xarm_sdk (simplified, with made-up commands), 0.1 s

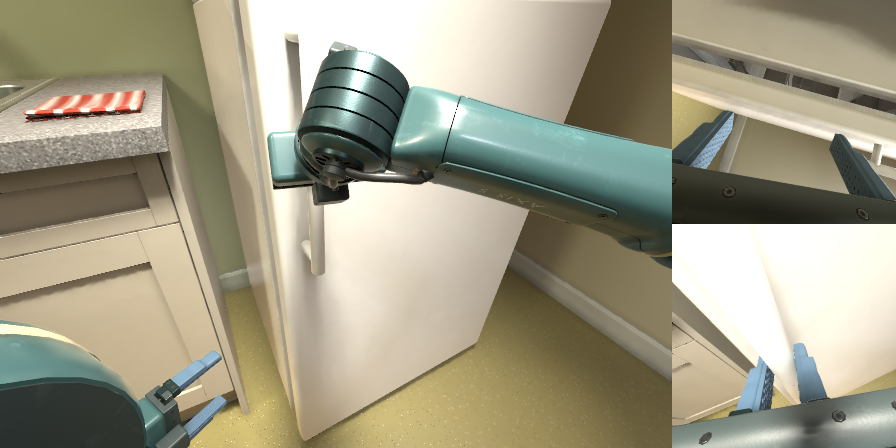R 428 241 865, 62 54 -57, 65 -76 -1, 22. L 272 356 529, 98 -10 -16, 16 -1 99, 100. Base. Head 27 33. Camera 108 42 1037, 74 39 -55, 46 -89 0
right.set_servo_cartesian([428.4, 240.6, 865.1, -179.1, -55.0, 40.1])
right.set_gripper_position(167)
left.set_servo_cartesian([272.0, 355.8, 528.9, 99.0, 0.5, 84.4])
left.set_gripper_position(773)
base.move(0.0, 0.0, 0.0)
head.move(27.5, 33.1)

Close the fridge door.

right.set_servo_cartesian([441.9, 251.3, 871.1, -176.6, -55.3, 35.5])
right.set_gripper_position(123)
left.set_servo_cartesian([272.0, 355.6, 529.0, 99.0, 0.4, 84.4])
